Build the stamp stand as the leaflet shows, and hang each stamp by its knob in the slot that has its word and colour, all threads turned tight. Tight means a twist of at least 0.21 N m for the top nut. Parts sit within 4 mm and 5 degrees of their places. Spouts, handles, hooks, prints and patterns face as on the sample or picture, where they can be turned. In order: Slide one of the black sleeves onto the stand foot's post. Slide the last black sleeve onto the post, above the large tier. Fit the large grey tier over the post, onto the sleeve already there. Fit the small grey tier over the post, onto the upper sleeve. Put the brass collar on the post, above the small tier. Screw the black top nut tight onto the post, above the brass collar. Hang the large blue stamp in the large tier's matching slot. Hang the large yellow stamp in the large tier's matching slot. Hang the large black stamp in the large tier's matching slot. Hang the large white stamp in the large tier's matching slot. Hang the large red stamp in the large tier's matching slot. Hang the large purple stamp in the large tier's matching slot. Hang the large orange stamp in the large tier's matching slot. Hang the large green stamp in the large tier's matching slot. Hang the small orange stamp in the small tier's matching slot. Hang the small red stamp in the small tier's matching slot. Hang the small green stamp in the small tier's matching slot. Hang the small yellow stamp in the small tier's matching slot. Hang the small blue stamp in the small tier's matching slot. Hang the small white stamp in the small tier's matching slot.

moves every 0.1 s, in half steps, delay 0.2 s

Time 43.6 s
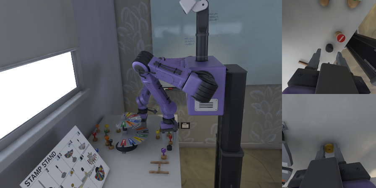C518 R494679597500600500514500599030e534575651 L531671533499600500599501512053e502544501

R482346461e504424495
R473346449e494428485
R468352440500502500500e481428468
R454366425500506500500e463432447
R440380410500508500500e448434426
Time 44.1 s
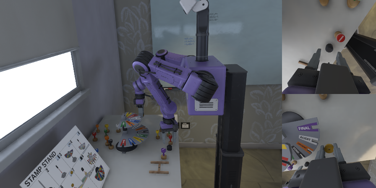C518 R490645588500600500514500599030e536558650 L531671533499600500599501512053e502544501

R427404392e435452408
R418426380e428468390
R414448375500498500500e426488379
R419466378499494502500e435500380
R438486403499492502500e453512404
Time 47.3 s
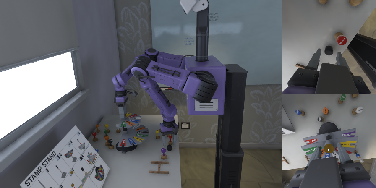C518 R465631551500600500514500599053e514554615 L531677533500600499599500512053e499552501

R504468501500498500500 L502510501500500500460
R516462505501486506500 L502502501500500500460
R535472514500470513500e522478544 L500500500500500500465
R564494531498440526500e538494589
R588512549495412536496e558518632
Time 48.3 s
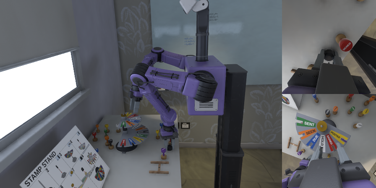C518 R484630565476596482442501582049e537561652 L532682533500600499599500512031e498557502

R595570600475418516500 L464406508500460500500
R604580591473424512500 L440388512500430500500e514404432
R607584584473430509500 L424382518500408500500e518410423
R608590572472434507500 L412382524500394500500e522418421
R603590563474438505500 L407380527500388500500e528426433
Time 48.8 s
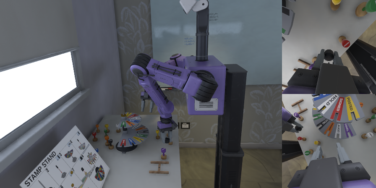C518 R503643585484587453406501534049e569573667 L527668535500600499595501532031e499544495

R583576546479448501500 L404382530500384500500e533432447
R560556530484462501500 L403384532500384500500e536440462
R532532514493478500500 L395392533500382500500e536452479
L389400534500382500500e531462496
L379414534502382501500e523476513
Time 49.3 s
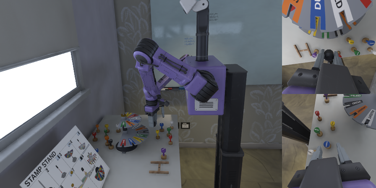C518 R523660597505576435400500492049e583576668 L507642540500600499540501592031e505528481

R500500500500500500500 L372428533500384503500e515488529
L369448531499388502500e505504544
L371466528499394502500e496516552
L396486521502416501500
L425500516500440503500
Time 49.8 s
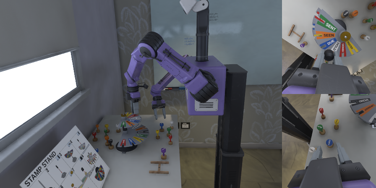C518 R525662598508575435401500488049e583576668 L481624548500600499454501589031e510523484

L460504507500468503500
hold
hold
hold
hold
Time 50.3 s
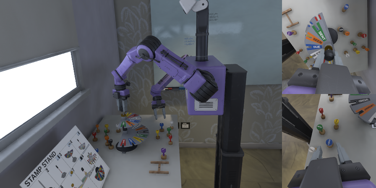C518 R525662598508575435401500488049e583576668 L465622551500600499421500561031e508527492

hold
hold
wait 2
L503512500501500498500
L503524500504500498500
L503532500
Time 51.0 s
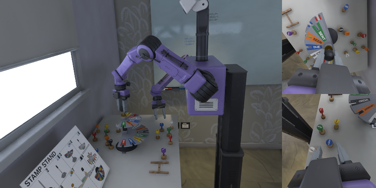C518 R525662598508575435401500488049e583576668 L465622551500600499421500561031e508527492

L500528500504500498500
L500518500
L500512500501508498500
L500506500500550500500e485516484
R500500500 L502504501500596500500
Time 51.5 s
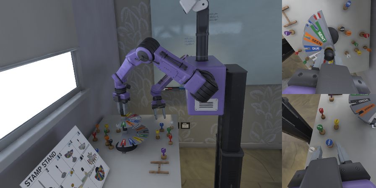C518 R525662598508575435401500488049e583576668 L465628551501600502421500561031e506529492

L502504501500632500500e467538460
L502504501500644500500
L500504500500648500500
L500504500500648500500e469546464
L500504500500648500500
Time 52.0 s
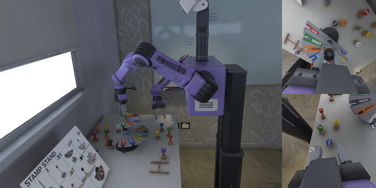C518 R525662598508575435401500488049e583576668 L465628551502600500476500597031e502534486

L500504500500648500500e473550467
L500504500500648500500
L500504500500648500500e479548471
L500504500500648500500
L500504500500648500500e482552474
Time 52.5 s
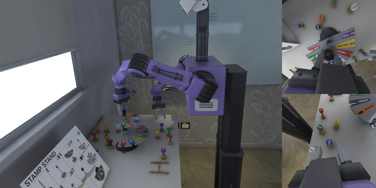C518 R525662598508575435401500488049e583576668 L465628551501600499576500565031e496544479

L500504500500650500500
L500504500500650500500
L500504500500648500500e489548482
L500504500500648500500
L500504500500648500500e490554483
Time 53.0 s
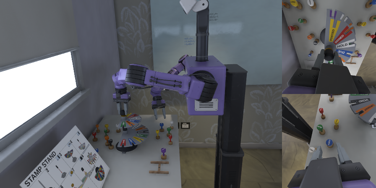C518 R525662598508575435401500488049e583576668 L465628551499600499587500451031e492555474

L500504500500648500500
L500504500500648500500e495552484
L500504500500648500500
L500504500500648500500e497548490
L500506500500648500500
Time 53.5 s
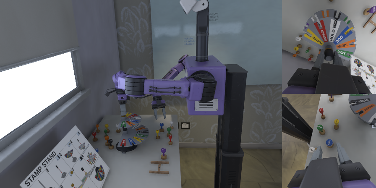C518 R525662598508575435401500488049e583576668 L465628551498600500506500400031e491563471

L500506500500648500500e500550497
L500506500500648500500
L500506500500648500500e502552501
L500506500500640500500
L500506500500600500500
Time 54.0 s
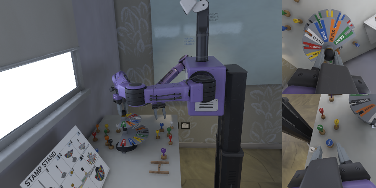C518 R525662598508575435401500488049e583577668 L465628551499600502409500459031e491574470

L500506500500552500500
hold
hold
hold
L500506500500500500513
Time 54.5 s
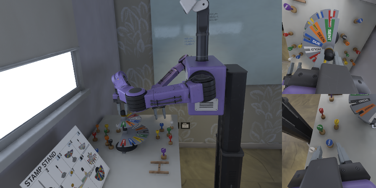C518 R525662598508575435401500488049e583576668 L465628551500600502401500513031e491578470

hold
L499504502
hold
L500498500500474500500
L501498498500426500500e498484499
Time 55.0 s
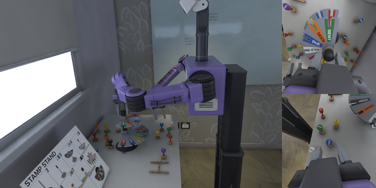C518 R525662598508575435401500488049e583576668 L465629551500600502401500513044e491578470

L500498497498382499500
L500498500498358499500e498462503
L498498499498352499500
L500500500498352499500e500460503
L501500498498352499500
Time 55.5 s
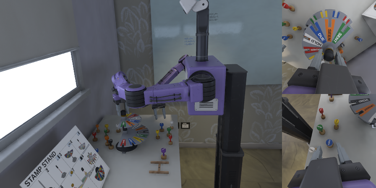C518 R525662598508575435401500488049e583576668 L465629551500600501415500448044e491573470

L501500498498352499500e502458507
L500498500500352500500
L500498500500352500500e505460504
L500500500500352500500
L500500500500352500500e506460512
